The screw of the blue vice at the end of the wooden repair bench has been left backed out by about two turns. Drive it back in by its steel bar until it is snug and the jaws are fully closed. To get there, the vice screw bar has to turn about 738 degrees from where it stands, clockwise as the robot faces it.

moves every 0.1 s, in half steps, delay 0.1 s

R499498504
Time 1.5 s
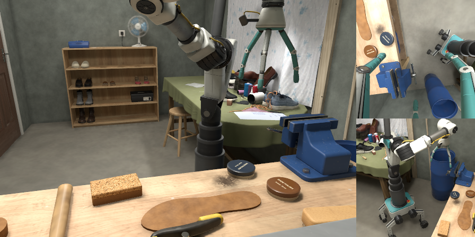C518 R566529445500600500544500590175t500404700i583548700m417548700e479466462

Rt500512505i495498503m505497503
Rt500556515i474488510m524486510
Rt500601509i444473514m554468514
Rt500626483i434468510m563463510
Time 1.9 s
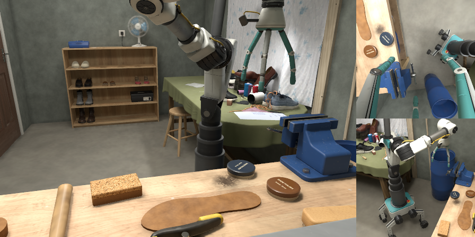C518 R566529445500600500544500590094t500468715i554535711m444532711e479466462

Rt500607462i444472502m554468502
Rt500560468i469484498
Rt500520486i491495499m508495499
Ri499499499m502499499
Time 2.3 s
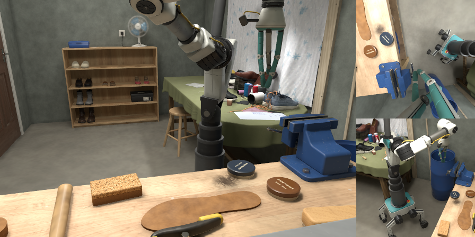C518 R566529445500600500544500590046t500574678i502509713m495501713e479466462

Rt500480512i494494488m500502489
Rt500454521i504497464m498503465
Rt500438519i512500442m492508442
Rt500456508i513501453m491510454
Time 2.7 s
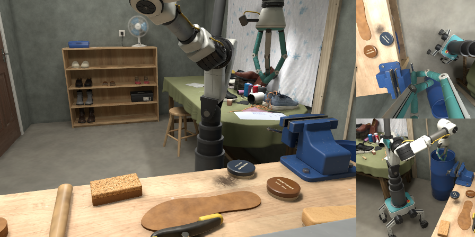C518 R566529445500600500544500590015t500530696i506504676m495499673e479466462

Rm492508477
Rt500491500i505504494m495505495
Rt500493500i502501494m497502494
Rm499501495
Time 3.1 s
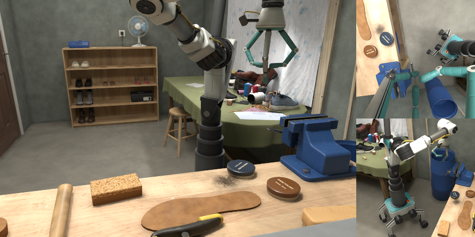C518 R566529445500600500544500590011t500503699i514508650m486508649e479466462

B497500500
B489500500
B478500500
B467500500
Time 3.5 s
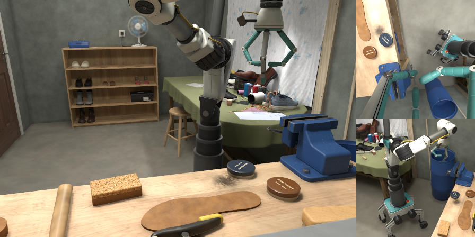C518 R563529447500600500544500590008t500500699i513508646m486508646e475466464

B457500500
B449500500
R499496502 B443500500
B438500500
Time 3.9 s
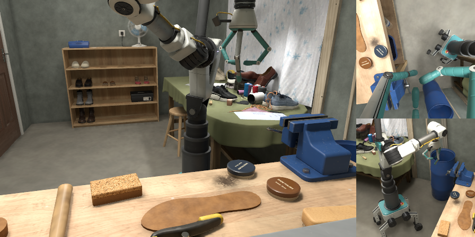C518 R543529456500600500544500590008t500500699i513508646m486508646e456466473

B435500500
B434500500
B434500500
B437500500
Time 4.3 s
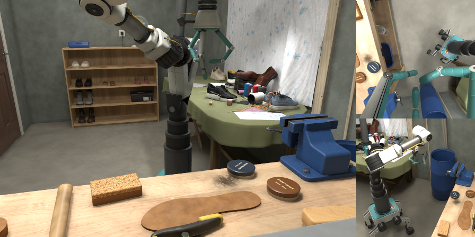C518 R517529469500600500544500590008t500500699i513508646m486508646e430466486

B442500500
B448500500
B455500500
B464500500
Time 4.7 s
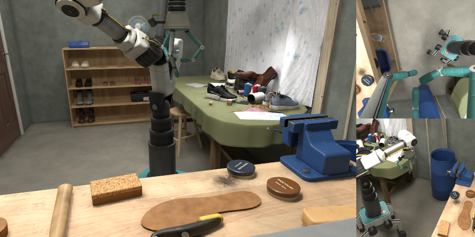C518 R496529480500600500544500590008t500500699i513508646m486508646e409466496

B475500500
B486500500
hold
hold
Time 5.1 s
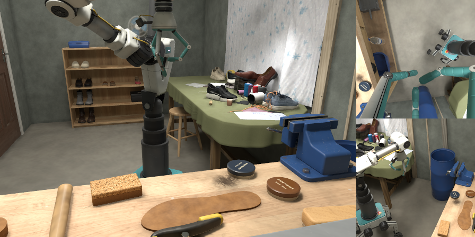C518 R489529483500600500544500590008t500500699i513508646m486508646e403466499

hold
hold
hold
R515508495505510490500
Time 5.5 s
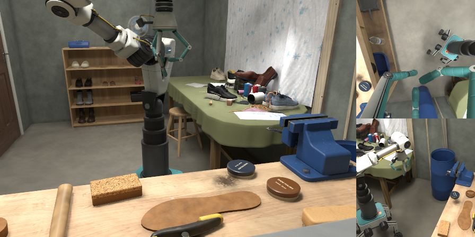C518 R490529483500600500544500590008t500500699i513508646m486508646e403466499

R532522488513520480500
R546532480519530471500
R550534479521532466500
R554534478521534466500
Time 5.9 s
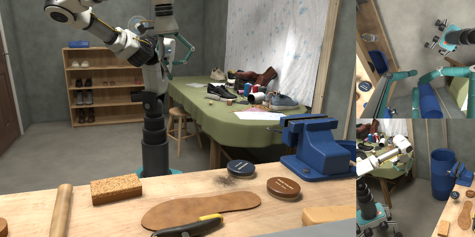C518 R497533480514599508555486582008t500500699i513508646m486508646e401472496

R554534480521534466500
R556534479522534468500
R556534479522534468500
R556534479522534468500
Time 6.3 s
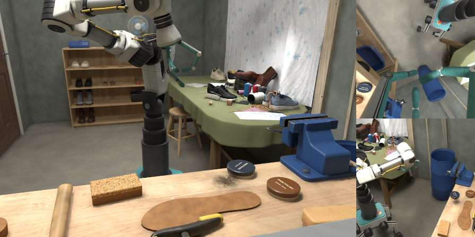C518 R508539477534593516565465567008t500500699i513508646m486508646e399480494

R556532479520534469500
R556532479520536469500
R557532481520536469500
R555530481522536468500
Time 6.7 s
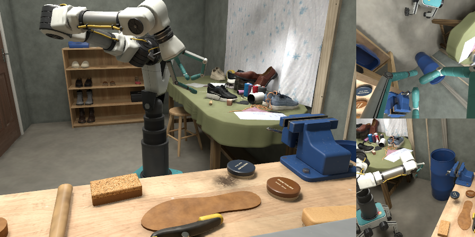C518 R518544473552583518569446549008t500500699i513508646m486508646e397486493

R555530481521536471500
R555528481521536471500
R555528481521538471500
R553528482521538471500
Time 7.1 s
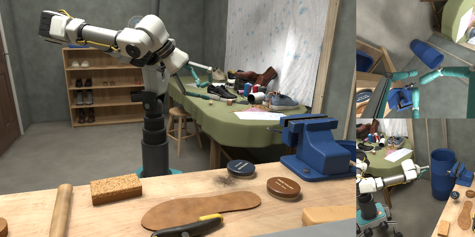C518 R529548469569571515566430527008t500500699i513508646m486508646e396490492

R554528484521538471500
R554526486519538471500
R554526486519540471500
R554524486517540474500
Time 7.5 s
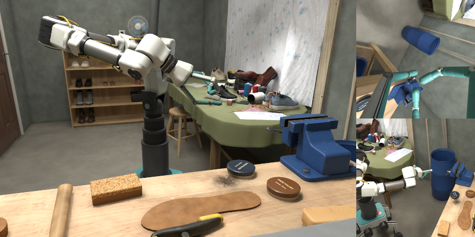C518 R539552466581558507558418505008t500500699i513508646m486508646e396495490

R552520486519540473500
R553520488519540473500
R553518488519542473500
R553518490518542476500
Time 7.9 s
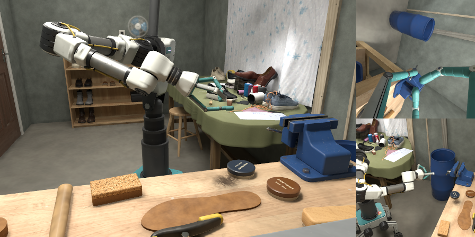C518 R548556462589545493543411483008t500500699i513508646m486508646e398500487

R554516492518542476500
R554514492518542476500e541542463
R553510495520542475500
R553506495520542475500
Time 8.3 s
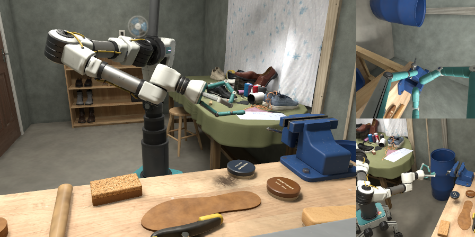C518 R557558459591535476525410465008t500500699i513508646m486508646e405506481

R551506495520542477500
R551506495519544480500
R549504496519544480500
R549502498520544482500
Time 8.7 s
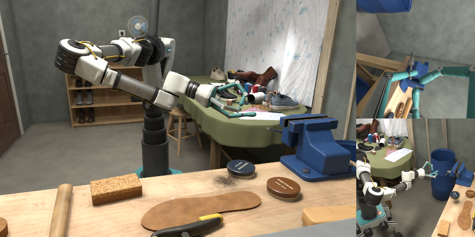C518 R565559457587527459504413451008t500500699i513508646m486508646e417515474

R549500498520544484500
R548498500521546485500
R549498502521546487500
R547496503521546487500
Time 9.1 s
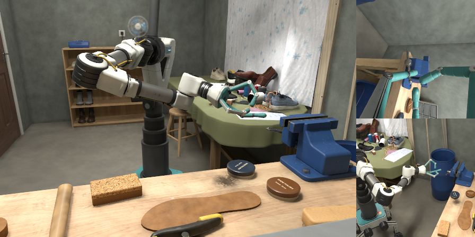C518 R573559455577526441483420443008t500500699i513508646m486508646e433526469

R547494505520546490500
R545490505521548492500
R544488508521548494500
R538488507519542494500
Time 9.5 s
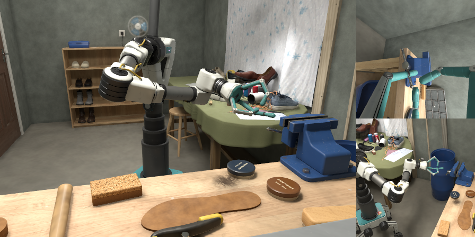C518 R580559454561531427464429440008t500500699i513508646m486508646e455536467

R530490510516536497500
R519490507510524499500
hold
hold
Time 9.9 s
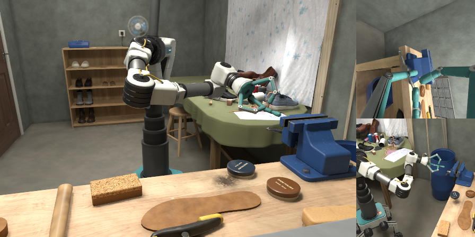C518 R583558454549536420454433442008t500500699i513508646m486508646e469541469

hold
hold
hold
hold
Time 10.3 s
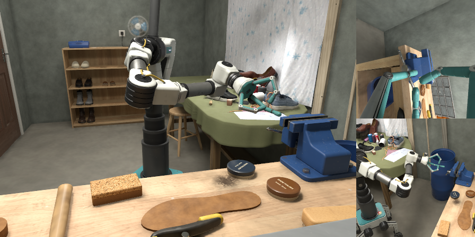C518 R583558454549536420453433442008t500500699i513508646m486508646e469541469

R499496504
R497494505
hold
hold
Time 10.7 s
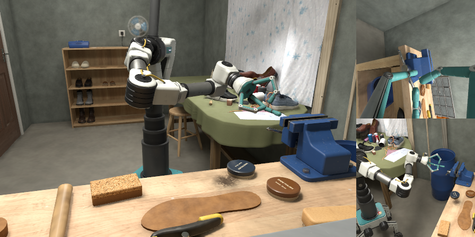C518 R583558454549536420453433442008t500500699i513508646m486508646e469541469

hold
R497498476e479488494
R493500450e466482491
R485506427e449478490
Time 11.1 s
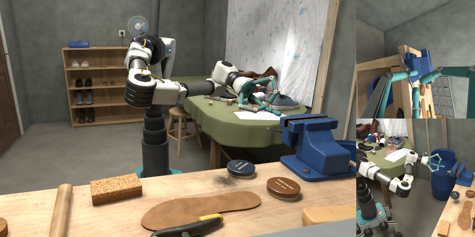C518 R582558451549536420453433442008t500500699i513508646m486508646e467539468

R476516426e439482491
R463532440e434486495
R454550459e435494499
R460574477e449506503
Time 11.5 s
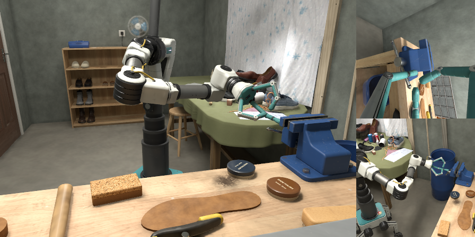C518 R578563440549536420453433442008t500500699i513508646m486508646e458537467

R474596489e471520507
R504612499e507538510
R535614504t500497502e539550513
R571594514500500500500e572556518
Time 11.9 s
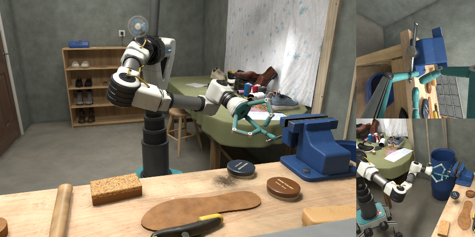C518 R577578439549535420453433442012t500505697i513508646m486508646e457542468

R596566521t500493503e594554522
R612528525t500490504e607542524
R617490528t500489504e609526524
R608450526t500488505e598506519
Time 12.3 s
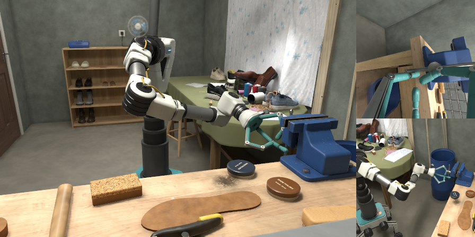C518 R589586441548535420453433442012t500505698i513507646m486508646e467548471

R590416523t500490503e581488513
R558388518t500493502e552470501
R522374510t500497501e522460491
R482376503t500501500e486454481
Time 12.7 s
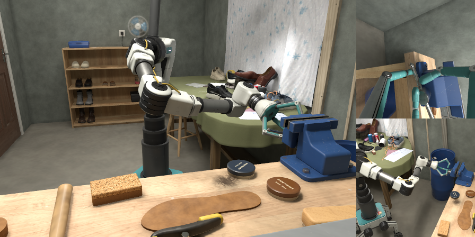C518 R603572444548536420453433442014t500491703i513507646m486508646e482546473

R448386493t500504499e451454475
R417414487e421458474
R394446482t500507498e398464474
R383488479t500509497e385472480
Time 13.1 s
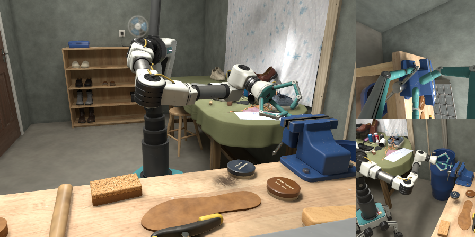C518 R593557442549535420453434442016t500488704i513507646m486508646e472539469

R384528476t500511497
R400568480t500512496
R424594483t500512495
R460612491t500511495
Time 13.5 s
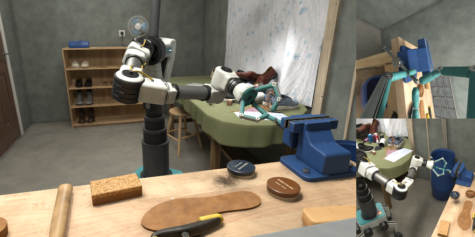C518 R577564438549535420453434442009t500502699i513507646m486508646e456537467

R498620499e503536510
R536614508e541548513
R569600515e574554517
R596568521t500493504e596552521
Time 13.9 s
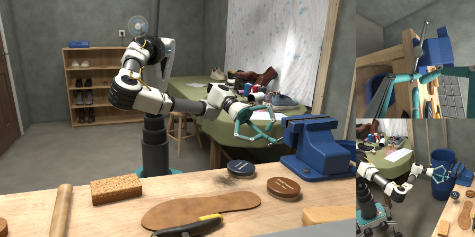C518 R579581438549535420453434442017t500514693i513507646m486508646e459544469

R614534524e607544524
R619490527t500489506e609526524
R612452527e600508520
R588418522t500489505e579488512
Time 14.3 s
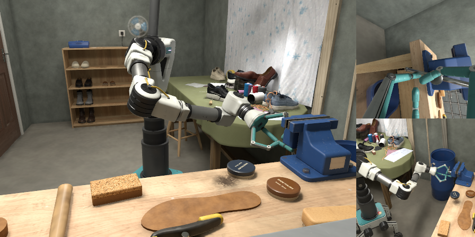C518 R596584441548535420453433442014t500508697i513507646m486508646e475549472

R560394518t500489504e555472502
R522380510t500490503e520460492
R484378503e487456483
R446392493t500500499e451456475
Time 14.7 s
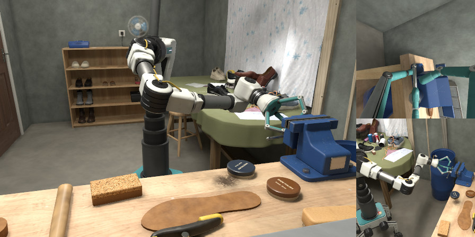C518 R603567442549536420453433442015t500490703i513507646m486508646e481544472

R414412486e421458472
R394450482t500505498e398466474
R385486478t500507498e385472480
R391524478t500508497e392482488
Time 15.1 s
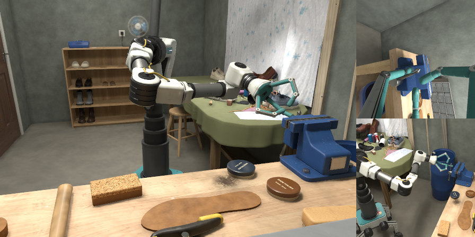C518 R589556439550535420453434442016t500488703i513507646m486508646e467538468

R409552481t500510496e407492495
R433566487t500511496e434500501
R456568492t500511496e457506502
R474560497t500509497
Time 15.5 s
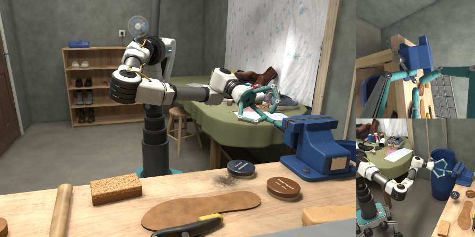C518 R577564436549535420453434442009t500501698i513507646m486508646e455537467

R487550498
R494532500
Rt500499501
Rt500497502
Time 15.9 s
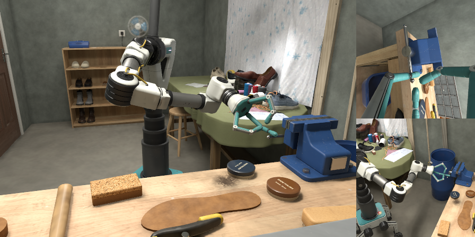C518 R575570436549535420453434442013t500508696i513507646m486508646e454538468

Rt500495502
Rt500493503
Rt500492504
R500496506t500490504
